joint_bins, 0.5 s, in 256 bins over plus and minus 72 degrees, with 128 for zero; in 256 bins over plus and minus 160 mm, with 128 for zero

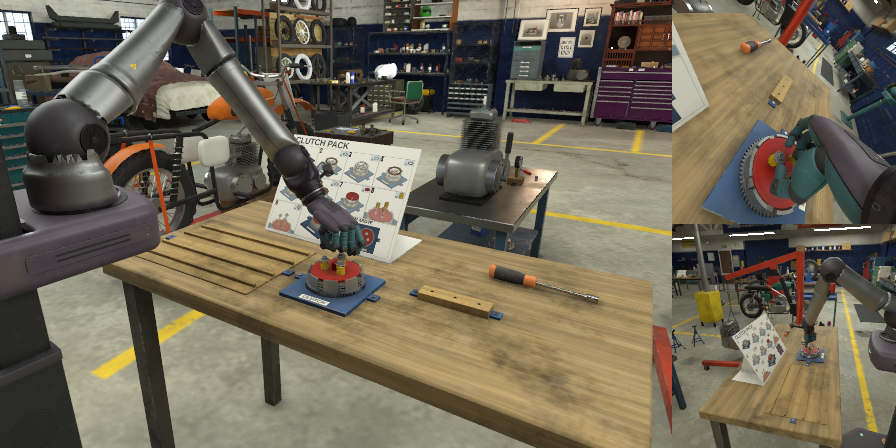R joints -16 57 -34 104 -31 20 111, 504 -192 67, 1 -2 -100, 11 -99 2, 16, tips 17 25 106, 17 69 107, 6 44 74, -10 40 66, -21 38 58. Torso joints 798. Base. Camera -244 -780 489, 73 59 -34, 63 -78 0

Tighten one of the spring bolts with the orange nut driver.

128 121 128 129 128 132 123 43 128 128 128 128 128 128 128 128 128 128 128 128 128 129 129 128 128 128 128
